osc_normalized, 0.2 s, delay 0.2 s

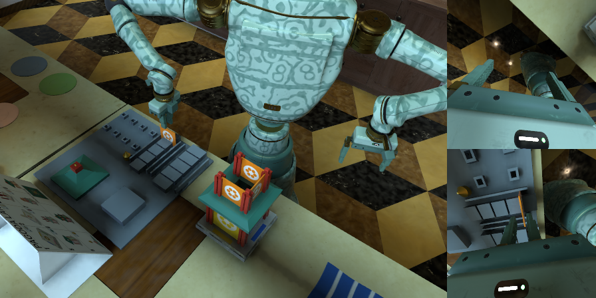R 252 -357 123, 0 -1 -100, -93 37 0, 21. L 348 296 218, -1 -1 -100, 0 -100 1, 110. Base. Camera 1108 12 1009, -66 -12 -74, -23 97 5

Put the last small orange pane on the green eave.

[-0.001, -0.002, -0.002, 0.000, 0.000, 0.000, 0.62, 0.000, 0.000, 0.000, 0.000, 0.000, 0.000, -1.00, 0.000, 0.000, 0.000]
